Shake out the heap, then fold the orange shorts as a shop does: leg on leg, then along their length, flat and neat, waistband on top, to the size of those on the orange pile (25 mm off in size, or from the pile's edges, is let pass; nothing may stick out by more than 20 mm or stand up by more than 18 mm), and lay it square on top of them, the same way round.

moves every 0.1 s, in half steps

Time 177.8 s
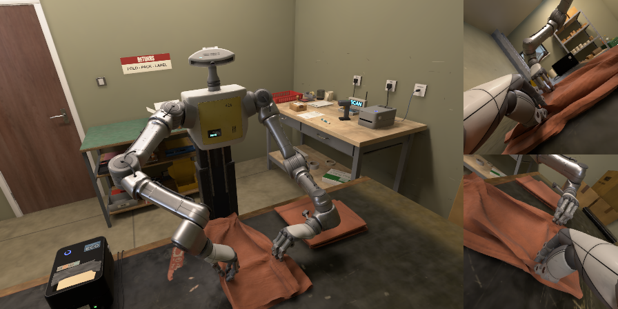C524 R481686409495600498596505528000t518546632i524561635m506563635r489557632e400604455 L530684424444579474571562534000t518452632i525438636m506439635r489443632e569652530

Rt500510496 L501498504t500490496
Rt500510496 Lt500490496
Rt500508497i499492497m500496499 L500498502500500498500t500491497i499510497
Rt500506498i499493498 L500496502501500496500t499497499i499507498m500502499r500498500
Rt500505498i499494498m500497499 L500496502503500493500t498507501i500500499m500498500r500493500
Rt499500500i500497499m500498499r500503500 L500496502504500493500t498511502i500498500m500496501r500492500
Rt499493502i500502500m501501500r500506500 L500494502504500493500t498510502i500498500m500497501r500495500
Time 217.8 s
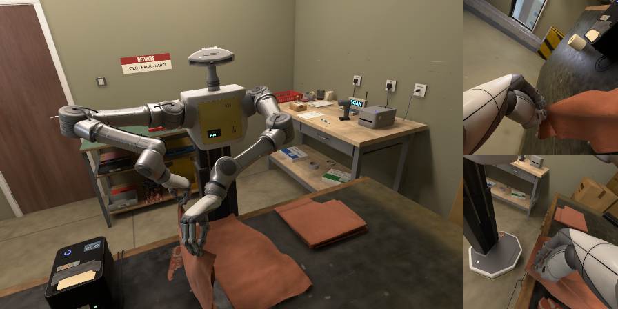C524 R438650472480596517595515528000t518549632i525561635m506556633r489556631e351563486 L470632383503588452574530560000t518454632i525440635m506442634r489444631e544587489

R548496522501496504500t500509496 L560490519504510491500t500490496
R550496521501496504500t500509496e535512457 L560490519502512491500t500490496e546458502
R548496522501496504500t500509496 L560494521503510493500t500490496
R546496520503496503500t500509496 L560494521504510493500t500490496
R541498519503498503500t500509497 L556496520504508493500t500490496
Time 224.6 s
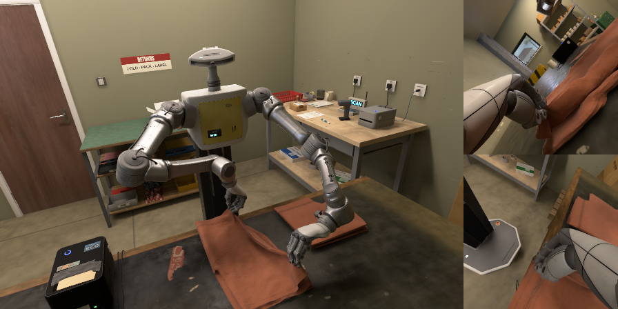C524 R488679491460592500587538531000t518549632i524561635m506556633r489556631e407600452 L542676408461583460582551526000t518454632i525440635m506442634r489444631e587622516

R507518504496500501500t500509496 L510520508506498499500t500490496
R507516504496498501500t500509496 L510520508504498499500t500490496
R505516505496498501500t500509496 L510520508504500501500t500490496
R503516505496500501500t500509496 L508518506504500501500t500490496
R503514505t500509496 L505514505504500499500t500490496
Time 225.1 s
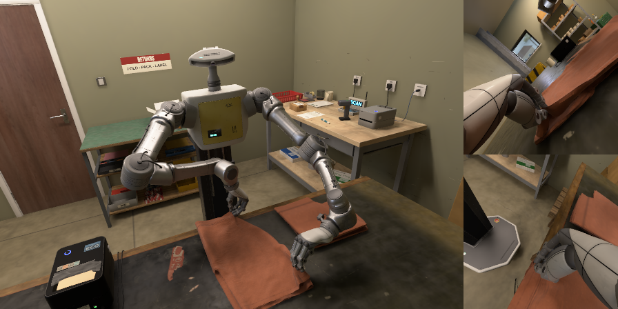C524 R489684492459591497587540530000t518549632i524561635m506556633r489556631e410604453 L545682409461584463582550528000t518454632i525440635m506442634r489444631e584624514

R503510503498500500500t500509496 L505512505504500499500t500490496
Rt500509496 Lt500490496
Rt500509496 Lt500490496
Rt500509496 Lt500490496
Rt500509496 Lt500490496
Rt500509496 Lt500490496
Rt500509496 Lt500490496
Rt500507498i499492497m501500501 Lt500492497i499506498m500502499
Rt499501500i500495498m501502501r500503500 Lt499498500i499503499m500499500r500497500
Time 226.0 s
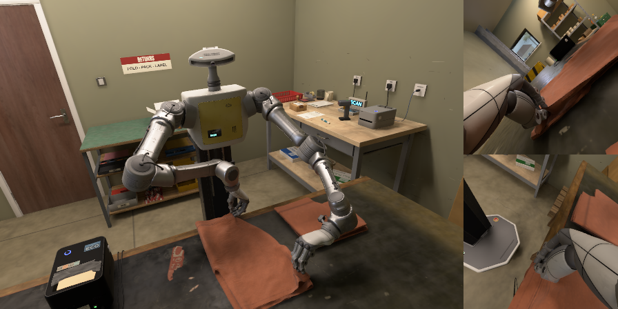C524 R490685492459591496586541530000t518548632i525561635m506556633r489556631e411606453 L546684409461585465582549529000t518454632i525440635m506442634r489444631e582624513

Rt498491502i500502500m501508502r500508500 L499498504t498508502i500496501m500494501r500492500
R500498502t498489503m500507502 Lm500496501r500493500
R503498503t498489502i500503500m500506501r500506500 L501500506t498510502i500495501m500495501r500494500
Rt499494501
Rt499497500i500503500m500503500r500503500 L501500506t499504500i500497500m500497500r500497500
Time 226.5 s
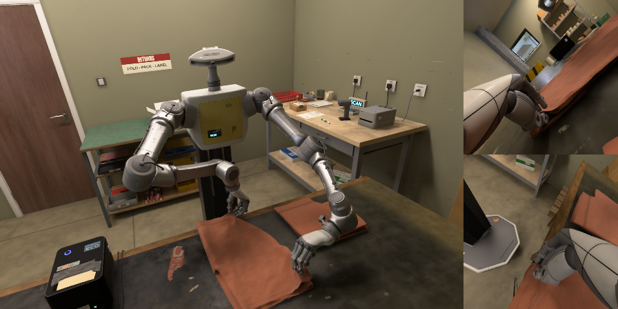C524 R490685492459591496586541530010t516537635i525564635m507563635r489564631e412606453 L546685409461585465582549529011t516463634i525436636m506436635r489435631e582624513

R501500504t500498500m500503500 L501498506m500498500
R505500505t500498500i500503500m500503500r500503500 L503498505m500498500r500498500
R512498507500500498500t500498500 L510496506500498498500t500501500i500498500
R517498510t500497500i500503500m500503500r500503500 L514496507501498498500t500503500i500497500m500497500r500497500
R517498512501502498500 L516496509e501486494
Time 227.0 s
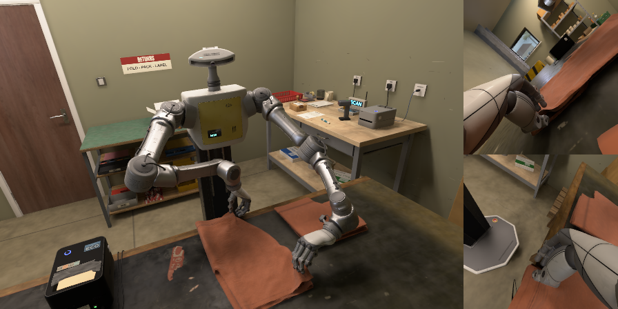C524 R492685493459591496587540530018t516533634i525568635m507568635r489568631e414607453 L548685410462586465582548530018t516466634i525432636m506432635r489432631e583624514

R515498511501502496500t500497500i500503500m500503500r500503500 L516494509501498498500t500503500i500498500m500497500r500497500e503488493
R514496509501502496500 L518494508501498498500i500498500
R512496509t500497500i500503500m500503500r500503500 L517492510503498497500t500503500i500497500m500497500r500497500
R512496509501502496500t500499500i500501500m500501500r500501500 L517492510503498497500t500501500i500498500m500499500r500499500
R510496506t500497500i500503500m500503500r500503500 L514492509503498495500t500503500i500498500m500497500r500497500
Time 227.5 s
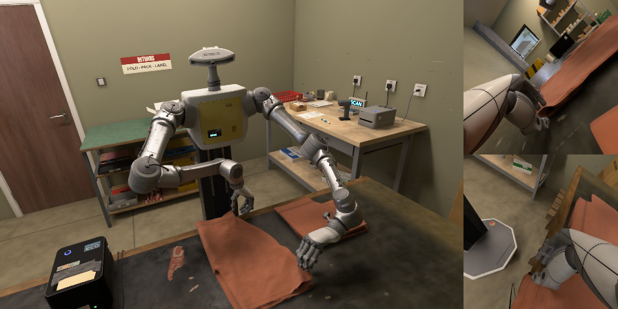C524 R496685495462592498588537529026t515530634i525572635m507572635r489572631e416608453 L553684411464587466583546532026t515470634i525428636m506428635r489428631e586622515

R507494504501502496500t499496500i500504500m500504500r500504500 L510492508t499504500i500497500m500496500r500496500
Ri500503500 L503492505501500498500
L503494505
R499498502500500498500
hold
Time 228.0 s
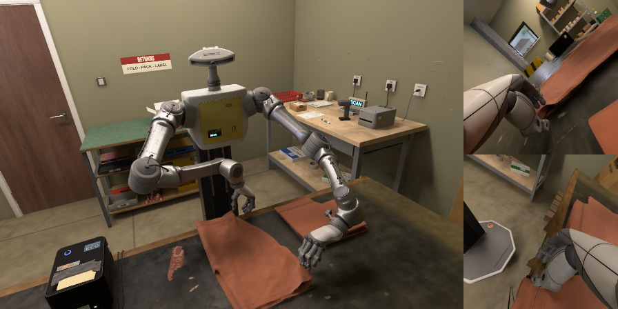C524 R497684496464593498589535528033t514526634i525575635m507575635r489576631e415609453 L555683412466588468583544534033t515474634i525425636m506424635r489424631e588621516

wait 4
L497496503
hold
hold
hold
R497490495500506498500i500501500m500501500 L499488504503494497500i500499500
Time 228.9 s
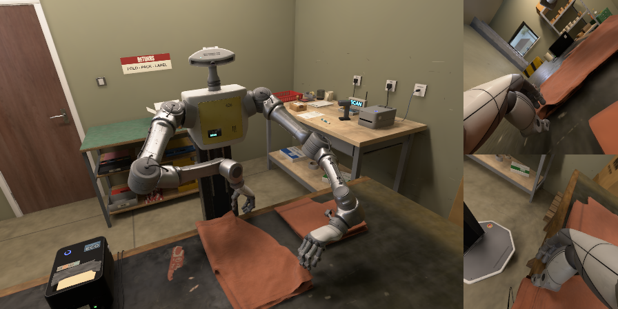C524 R497684496464593498589535528033t514526634i525575635m507576635r489576631e415609453 L554683412466588468583544533033t515474634i525425636m506424635r489424631e588621516

R492482485501514496500t500499500r500501500 L497480507506486499500t500501500m500499500r500499500
R489476478501518494500i500502500m500501500 L494474510508480498500i500498500
R486474476501520494500t500499500i500501500r500501500 L493474512510480498500i500499500
R487472472499524494500t500498500i500502500m500502500r500502500 L493470512510478498500t500502500i500498500m500498500r500498500e538462514
R484472467498526492500i500501500m500501500r500501500 L493468512512476497500i500499500m500499500r500499500
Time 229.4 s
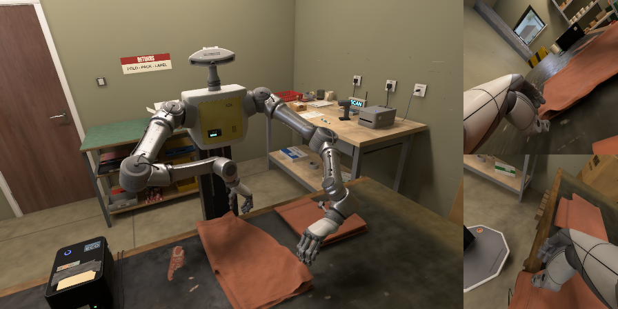C524 R496679491469595503594531516036t514525634i525577635m507577635r489577631e406607454 L554679413472591470579540547035t514475634i525423636m506423635r489423631e598616522

R483470463500528492500t500497500i500502500m500502500r500502500 L491466512512472497500t500503500i500498500m500498500r500498500
R483470461500528492500t500499500i500501500 L489468513512472497500t500501500i500499500m500499500r500499500
R486472464500526492500t500497500i500502500m500503500r500503500 L489472515512474497500t500503500i500497500m500497500r500497500
R486478468500522492500i500502500e465484508 L482478512510478498500e496390466
R489482470499520494500t500499500i499500500m499500500r499500500 L483482514510482500500t500501500i500500499m500500499r501500500e469366446
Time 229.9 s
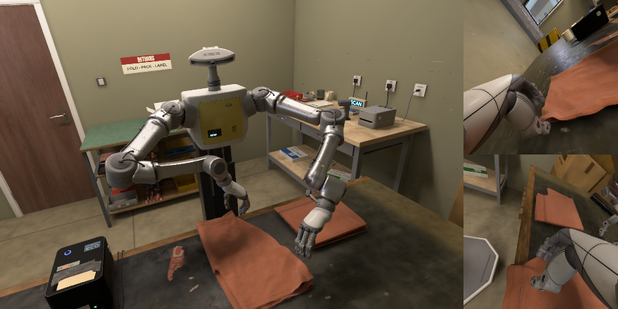C524 R492672481478597511597523491043t514521634i525580635m507580635r489581631e394603457 L552672416482595474565531569043t514479634i525420636m507420635r488419631e605592520

R488484466499522494500t500498500i500502500m500502500r500502500 L479488517512482499500t500502500i500498500m500498500r500498500
R487484464501524494500 L494484518512478497500i500498500e395342420
R485484462500524492500t500500499i500501500m500501500r501500500 L498480517511476495500t500501500i500499500m500499500r500499500e393372437
R484484457498526492500t500498500i500502500m500502500r500502500 L498480519513472495500t500502500i500498500m500498500r500498500
R484486448498532490500t500499500i500501500m500501500r500501500 L489488523517468494500t500501500i500499500m500499500r500499500
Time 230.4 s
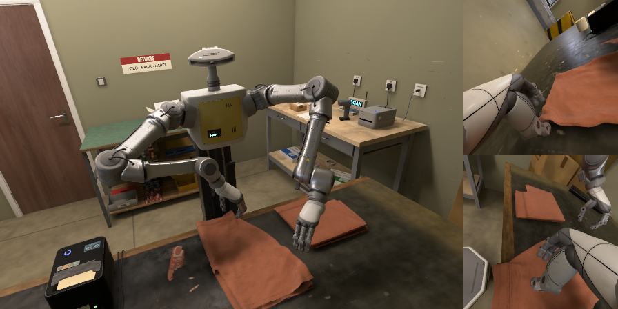C524 R489668471486598514594517471046t514520634i525582635m506582635r489582631e385601460 L550667420487597480550524583046t514480634i525418635m507418635r489418631e583556504

R484490440498536490500t499497500i500503500m500502500r500503500 L485492524518464496500t500503500i500497500m500497500r500497500
R481494437496538493500t500499500i500501500m500501500r500501500 L479496525515462501500t500501500i500499500m500499500r500499500
R483496434494540493500t500497500i500502500m500502500r500502500 L474498529513462503500t500503500i500498500m500498500r500498500
R483496434495540495500 L477500524509470504500
R489496451495530497500 L485502516507484503500
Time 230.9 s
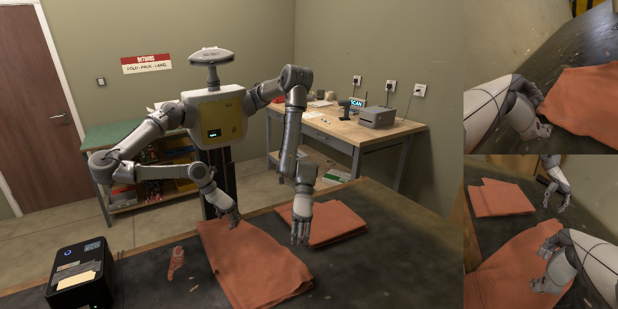C524 R485666454498599514580510440052t513517634i525585635m507585635r489585631e377603464 L546665426491599487521515597052t513483634i525415635m507415635r489415631e557543498

R497496480i500501500 Lm500499500
hold
hold
hold
hold
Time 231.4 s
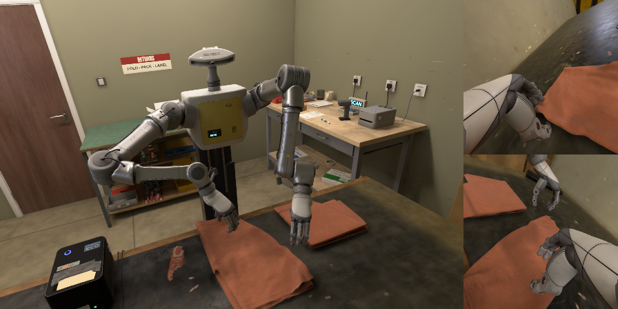C524 R485666451499599513576509436053t513516634i525585635m507585635r489586631e376604465 L545666426491599488519513597053t513484634i525415635m507414635r489414631e555543497

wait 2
L500500502
hold
R501498504
L501498504
R501496504 L501496504
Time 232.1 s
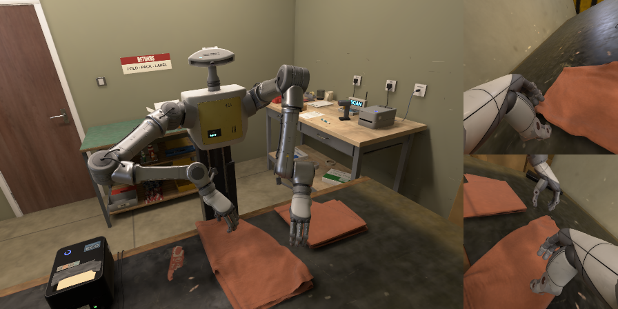C524 R484666451499599513576509436053t513516634i525585635m507585635r489586631e376604465 L545666426491599489519513597053t513484634i525415635m507414635r489414631e555543497

R501488504e503486497 L501486504e504494499
R502472501e503470497 L501470504e503480497
R502454501e501456498 L500454502e503464497
R501444504e501450498 L501444504e502456500
R501442504e501448498 L501444504e502454501
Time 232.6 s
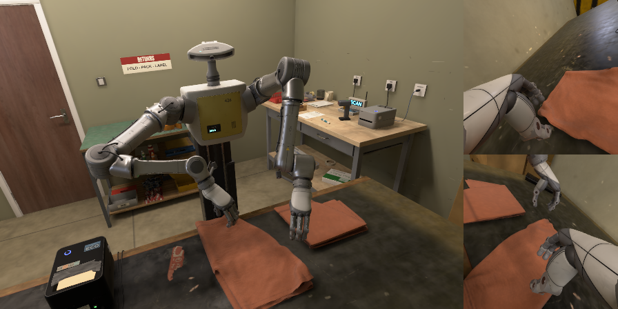C524 R484658451499599513576509436053t513516634i525585635m507585635r489586631e376595465 L545658426491599488519513597053t513484634i525415635m507414635r489414631e556535498

R501448504e501452498 L501448504e502458500
R500454502e502456500 L500456502e501464498
R500458502e502458500 L502458501e501464498
R502458501e502458500 L501458504e501466498
R503464503e504462499 L501464504e503470495
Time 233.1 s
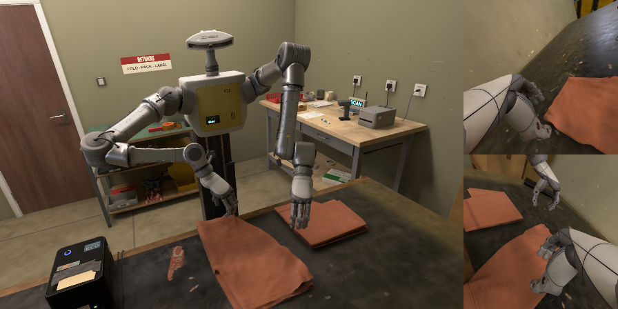C524 R484646451499599513576509436053t513516634i525585635m507585635r489586631e376584465 L545646426491599489519513597053t513484634i525415635m507414635r489414631e555523498

R501478504e504476499 L501478504e503486493
Le503500495
hold
hold
hold
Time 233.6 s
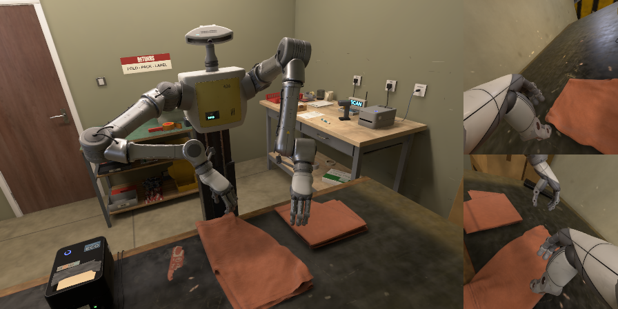C524 R484644451499599513576509436053t513516634i525585635m507585635r489586631e376581465 L545644426491599489519513597053t513484634i525415635m507414635r489414631e556521497

R498504492500506498500m500501500r500501500
R495512481500512498500t500497500i500503500m500503500r500504500
R493518469498516499500m500503500
R491522461497518497500
R490528455497522497500i500501500
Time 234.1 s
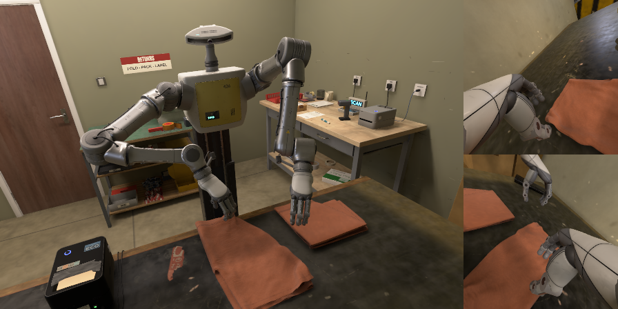C524 R483648445502599512569507428058t513514634i525588635m507588635r489589631e376584466 L545644426491599489519513597053t513484634i525415635m507414635r489414631e556521497

R489530451497524497500
R488530449495526497500
R488530449495526497500
R489530451495526497500
R488528449495524497500
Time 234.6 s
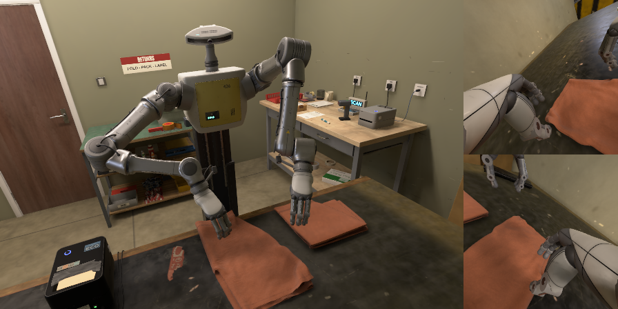C524 R480656431508599509552504415059t512513634i525588635m507588635r489589631e376591469 L545644426491599489519513597053t513484634i525415635m507414635r489414631e556521497

R489528453495524497500
R490526459495522497500
R492522467497518497500e513520501
R496516472498514499500e512512497
R496508484
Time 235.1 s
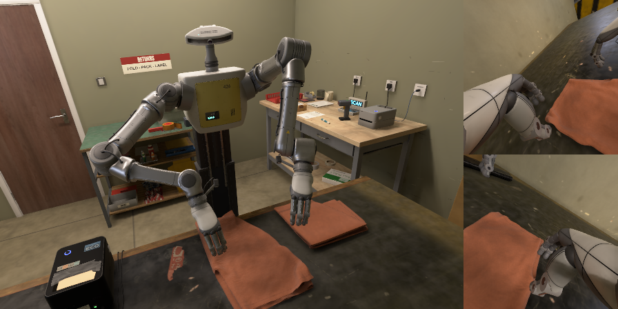C524 R478662421511599506537501407059t512513634i525588635m507588635r489589631e379597470 L545644426491599489519513597053t513484634i525415635m507414635r489414631e556521497

R499500496
hold
hold
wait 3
R505496503
hold
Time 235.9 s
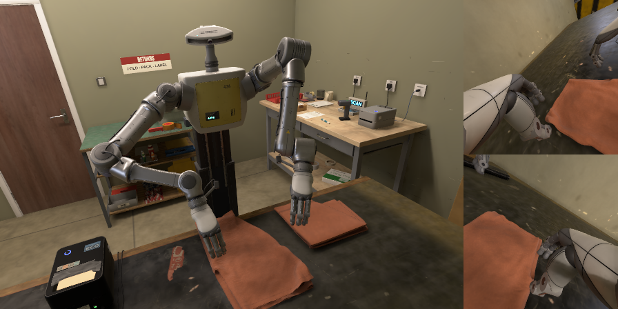C524 R477663419511599505535500406059t512513634i525588635m507588635r489589631e379597470 L545644426491599489519513597053t513484634i525415635m507414635r489414631e556521497

hold
R500498502
hold
L499500504
L490506509503502503500
L475516516508506506500
L457530528515510511500e517528494
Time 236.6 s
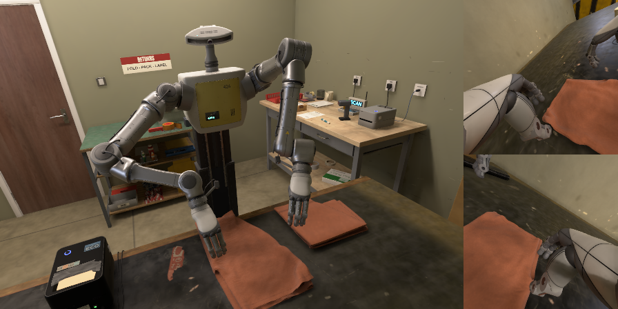C524 R477663419511599505535500406059t512513634i525588635m507588635r489589631e379597469 L543645427489599490520512597053t513484634i525415635m507414635r489414631e556522497

L440540541520512516500e521536493
L424548553527516520500e529546493
L414550561530518522500e536554494
L408550571534520523500e542566494
L405544578536522520500e549572499
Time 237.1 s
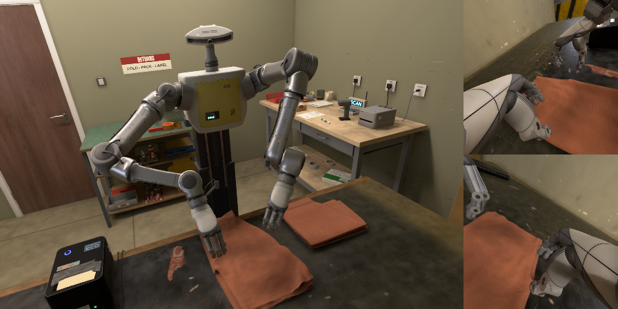C524 R477663419511599505535500406059t512513634i525588635m507588635r489589631e379597470 L522658442473595518534492594053t513484634i525415635m507414635r489414631e562532495

L407536579535522517500
L415528575532520513500e559586507
L425522565527518508500e565594514
L440514553521514503500e564598518
Re503500497 L455508537514506497500e563602524
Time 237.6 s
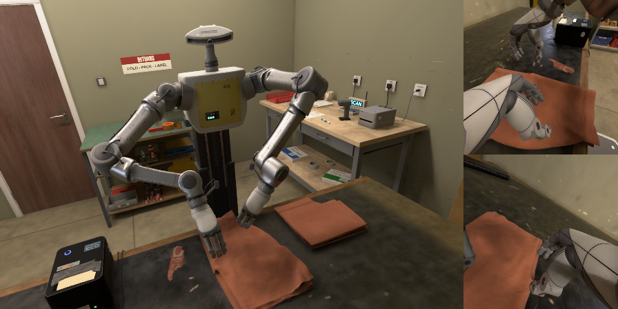C524 R477663419511599505535500406059t512513634i525588635m507588635r489589631e379597470 L501665460472584546550472582053t513484634i525415635m507414635r489414631e573550497

L475504518506498490500e560602529
L496504501498490484500e555600534
L519500485493480479500e553594541
L540494468486470475500e547588544
L557488454480460474500e541582546
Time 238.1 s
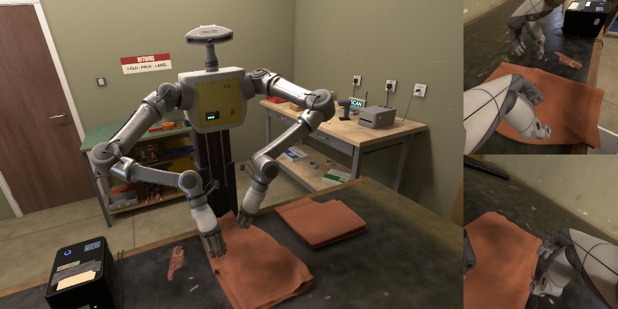C524 R478663419511599505535500406059t512513634i525588635m507588635r489589631e379597469 L501665459479587544538465586053t513484634i525415635m507414635r489414631e587574506

L568480447476454475500e535572545
L580474445472450478500e531564544
L585468449471450482500e526556541
L584464456472452484500e524548540
L578464465474456487500e516542533
